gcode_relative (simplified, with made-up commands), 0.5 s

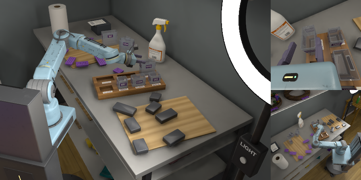R 484 -416 138, 48 -82 -31, -86 -51 0, 58. Base. Camera -869 -665 936, 79 17 -59, 23 -97 3

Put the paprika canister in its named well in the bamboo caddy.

G91 G1 X62.0 Y40.4 Z25.6 A5.1 B1.3 C-5.3 S62.3
